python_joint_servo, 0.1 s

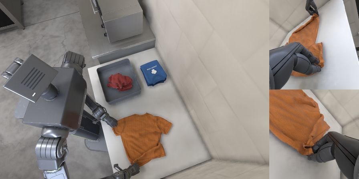R joints -7 46 -26 88 62 -27 -30, 394 -301 14, 3 2 -100, 85 53 4, 0, tips 12 30 106, 18 41 105, 3 40 106, -11 39 102, -23 40 92. L joints -32 7 -40 104 -26 -35 16, 209 -28 14, 6 -4 -100, -84 54 -7, 0, tips 12 -28 106, 18 -42 106, 3 -39 105, -11 -40 102, -24 -40 92. Torso joints 899. Base. Camera 450 -215 1208, -7 39 -92, 100 6 -5
right.servo_j([-0.122, 0.807, -0.448, 1.529, 1.085, -0.464, -0.523])
right.gripper.move(0.000)
right.move_thumb(0.012, 0.030, 0.106)
right.move_index(0.018, 0.041, 0.105)
right.move_middle(0.003, 0.040, 0.106)
right.move_ring(-0.011, 0.039, 0.102)
right.move_little(-0.023, 0.040, 0.092)
left.servo_j([-0.555, 0.130, -0.693, 1.811, -0.447, -0.605, 0.277])
left.gripper.move(0.000)
left.move_thumb(0.012, -0.028, 0.106)
left.move_index(0.018, -0.042, 0.106)
left.move_middle(0.003, -0.039, 0.105)
left.move_ring(-0.011, -0.040, 0.102)
left.move_little(-0.024, -0.040, 0.092)
torso.move(0.899)
base.move(0.000, 0.000, 0.000)

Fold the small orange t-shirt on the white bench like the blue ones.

right.servo_j([-0.119, 0.804, -0.453, 1.520, 1.094, -0.458, -0.534])
right.move_thumb(0.020, 0.076, 0.073)
right.move_index(0.015, 0.016, 0.091)
right.move_middle(0.005, 0.025, 0.097)
left.servo_j([-0.552, 0.129, -0.691, 1.799, -0.449, -0.595, 0.280])
left.move_thumb(0.012, -0.038, 0.105)
left.move_index(0.018, -0.039, 0.105)
left.move_middle(0.003, -0.038, 0.105)
left.move_ring(-0.011, -0.038, 0.102)
left.move_little(-0.023, -0.040, 0.092)
